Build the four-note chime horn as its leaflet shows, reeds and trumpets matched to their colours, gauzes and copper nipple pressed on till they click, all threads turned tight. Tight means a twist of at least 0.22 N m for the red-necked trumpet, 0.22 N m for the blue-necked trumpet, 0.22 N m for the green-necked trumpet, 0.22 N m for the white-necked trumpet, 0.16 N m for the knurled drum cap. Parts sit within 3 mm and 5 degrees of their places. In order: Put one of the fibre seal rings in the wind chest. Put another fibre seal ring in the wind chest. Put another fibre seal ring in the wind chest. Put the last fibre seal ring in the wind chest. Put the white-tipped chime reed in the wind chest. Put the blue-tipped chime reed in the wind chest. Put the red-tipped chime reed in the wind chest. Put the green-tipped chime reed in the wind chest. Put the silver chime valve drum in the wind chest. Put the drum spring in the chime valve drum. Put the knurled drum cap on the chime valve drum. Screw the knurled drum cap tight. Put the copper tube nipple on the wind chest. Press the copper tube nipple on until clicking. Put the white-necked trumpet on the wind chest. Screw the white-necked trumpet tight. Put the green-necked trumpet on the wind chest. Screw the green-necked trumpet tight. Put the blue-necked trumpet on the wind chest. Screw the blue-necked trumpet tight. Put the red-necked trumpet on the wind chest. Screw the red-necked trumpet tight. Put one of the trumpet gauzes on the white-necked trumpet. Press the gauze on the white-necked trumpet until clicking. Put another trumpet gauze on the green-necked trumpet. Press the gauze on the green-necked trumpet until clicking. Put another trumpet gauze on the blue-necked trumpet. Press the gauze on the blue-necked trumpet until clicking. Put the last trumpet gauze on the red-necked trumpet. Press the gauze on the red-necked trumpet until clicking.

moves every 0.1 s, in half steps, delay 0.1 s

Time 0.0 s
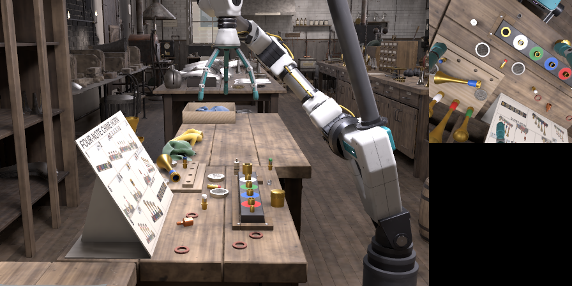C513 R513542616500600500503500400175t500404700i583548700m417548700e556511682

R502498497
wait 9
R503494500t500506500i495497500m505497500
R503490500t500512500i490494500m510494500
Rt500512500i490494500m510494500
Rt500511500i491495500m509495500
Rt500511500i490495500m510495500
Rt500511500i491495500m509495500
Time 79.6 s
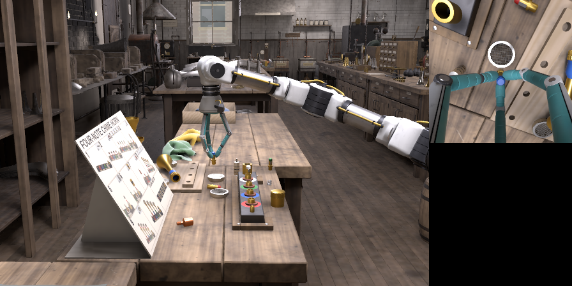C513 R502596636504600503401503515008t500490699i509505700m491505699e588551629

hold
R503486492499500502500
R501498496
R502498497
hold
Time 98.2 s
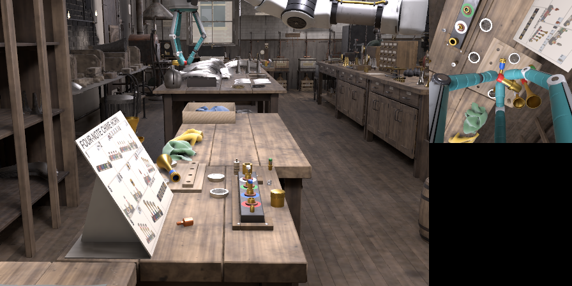C513 R481515603500600500400500505010t500489698i511506699m491505699e567476603

R506498495502498501500
R515502486506486509500
R524506476510472517500
R535512468516460523500e547550589
R543524459523448526500
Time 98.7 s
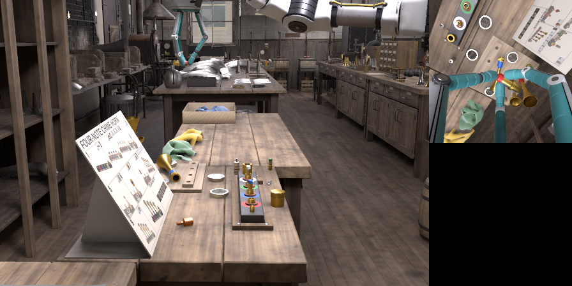C513 R482516602495600503400495498010t500489698i511506699m491505699e570481609

R549538451529440528500e568528599
R556552441535430530500e568526591
R559560436541424529500
R563568434548422526500
R561570433553422525500
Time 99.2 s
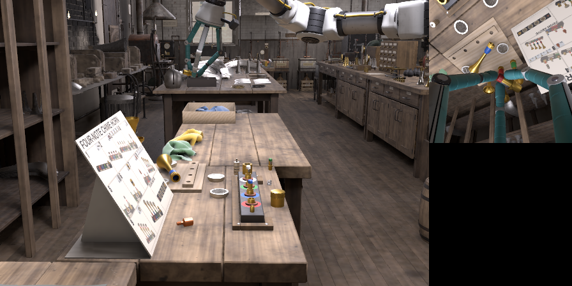C513 R490524593468593518415481451010t500489698i511506699m491505699e583489629

R561572433559424524500
R560574435563426522500
R560578435568428518500
R559580436572432516500
R559582434576434517500e505544493
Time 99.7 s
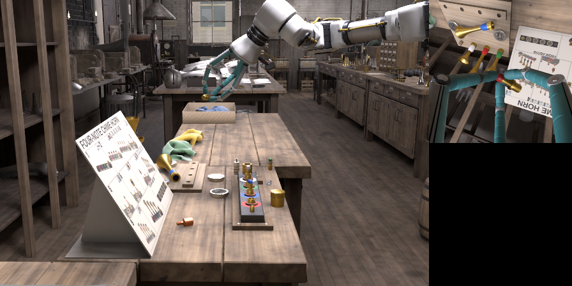C513 R501540580439573529460503408010t500489698i511506699m491505699e591499636

R559582436579438516500e500552486
R559584436582442516500e494560474
R558588438585446515500e488564465
R556592437588450517500e479560453
R558594438589452519500e479562449
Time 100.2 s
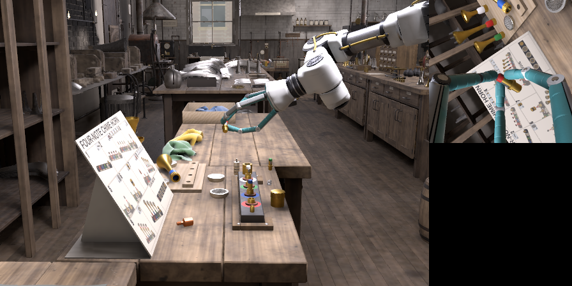C513 R512557567417546531500557418010t500489698i511506699m491505699e590511631

R558596438592456518500e496586446
R557600440592460518500e520610451
R555602443587468519500e538620453
R551602448579474519500e548614456
R539590459560482515500e548592466
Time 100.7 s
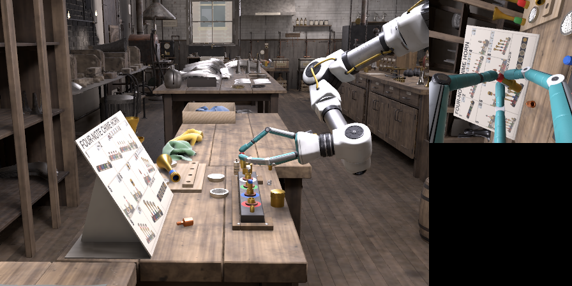C513 R523577553403514522508597475010t500489698i511507699m491505699e590531619

R526574474539488510500e544566479
R512546486519494504500e530538492
R506522495
hold
R501498498500498500500
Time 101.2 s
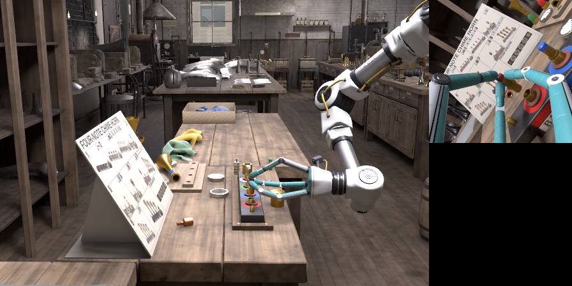C513 R528591547401501516501600505010t500489698i511507699m491505699e598546613

hold
hold
hold
hold
R504502498503500500500
R504506498506500499500e510508502
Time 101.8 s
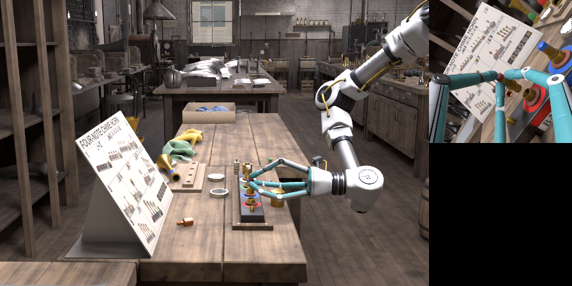C513 R528591547401501515501600505010t500489698i511507699m491505699e598545613

R505512496e518514503
R502512497e520516502
R501514498
R501516498
R502520497
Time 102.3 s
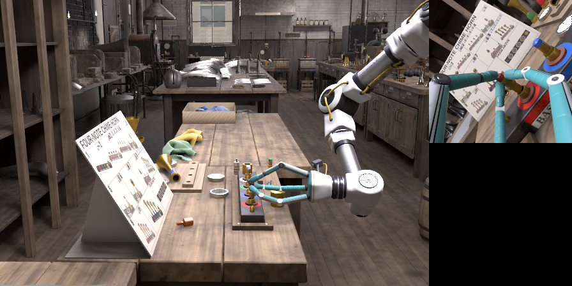C513 R528594547401501515502600507010t500489698i511507699m491505699e601548613

R504520498
R504514498
hold
hold
hold
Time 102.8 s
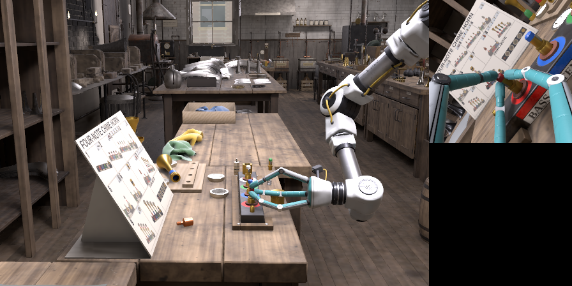C513 R529598547401501515502600507010t500489698i511506699m491505699e601550612

Rt500502500i487497496m513497496
Rt500501500i496499499m505499499
Rt500499500i501500500m499500500
R501498498i501501500m499501500
Rt500498500i501501500m499501500
Rt500497500i502501500m499501500
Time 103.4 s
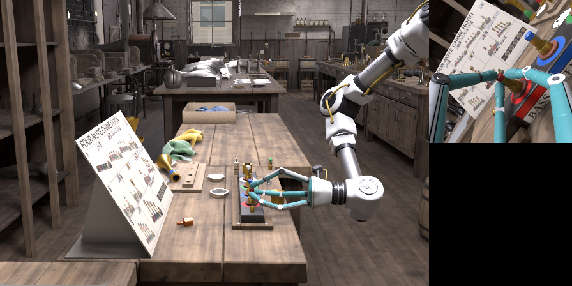C513 R529598547401501515502600507014t500488698i513507699m489505699e601550612

Rt500494500i505503499m494504499
Rt500494501i505503500m493504500
Rt500495501i503502500
Rm498502501
R507496497t500498500m499501500
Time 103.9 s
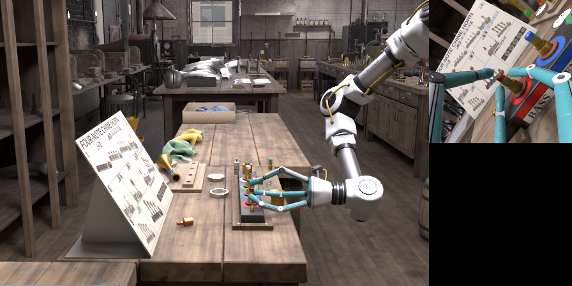C513 R529598547401501515502600507028t500480699i518510699m482510699e601550612

R526496494
R548494497498500499500t500501500i499499500m501499500e535516517
R556474525483496493500t500504499i496498499m505497499
R551452560464492485500t500501500i499500500m501499500
R536442598446490477500t500502500i497498500m504498499
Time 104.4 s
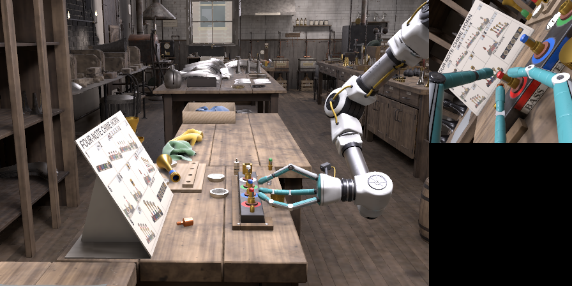C513 R536596549401504514505600502024t500481699i516509699m484509699e606551615

R530448618434490469500t500499501i501500501m499501501
R524460629429496465500
R523468631430500461500
R520474631432506457500i501501500m499501500
R518478632436512453500
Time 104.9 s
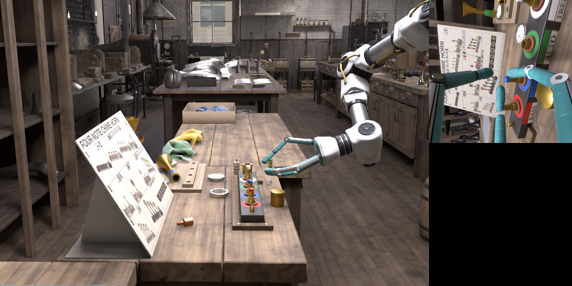C513 R541589575406534500530584455025t500481700i516509699m484509700e622524648

R518482632438518449500
R518484632442524447500
R517486629447530446500
R513486624453534445500
R510488612460534450500
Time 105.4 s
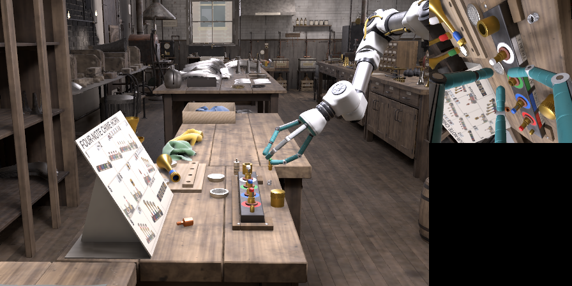C513 R546588605425566493543540419026t500481700i517510699m483510700e647489662

R508490601466534454500e531430497
R508496593474534457500e503436495
R507500591478538458500e479440492
R507502591482540456500e462444491
R507504595483544454500e451456490
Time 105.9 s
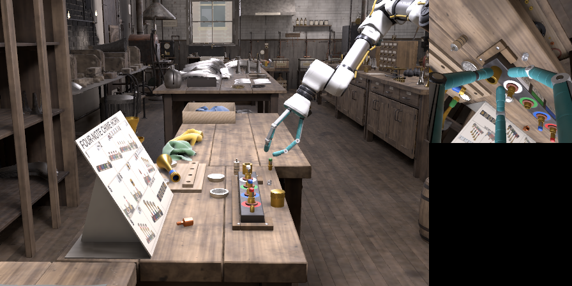C513 R549589628449586492527507404026t500481700i517510699m483510700e654473662

R505506601487550449500e450486494
R505510608489558446500
R506518609493562444500
R508526603496560446500
R509536577499546456500
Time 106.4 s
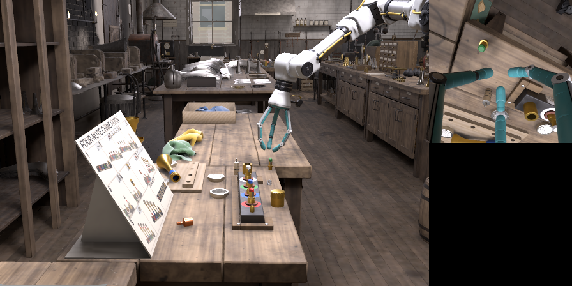C513 R551593652483599498487495401026t500481700i517510699m483510700e645473661

R507540549502532470500
R507530522
hold
hold
hold
